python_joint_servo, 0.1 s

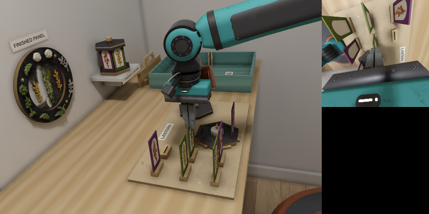R joints 9 -12 115 0 77 100, 522 -69 124, 0 0 -100, 95 -32 0, 2. Camera 544 559 512, 7 -88 -46, -99 -2 -11
arm.servo_j([0.151, -0.209, 2.012, 0.004, 1.338, 1.745])
arm.gripper.move(0.002)

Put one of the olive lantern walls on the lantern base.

arm.servo_j([0.159, -0.219, 1.964, 0.004, 1.398, 1.720])
arm.gripper.move(0.000)
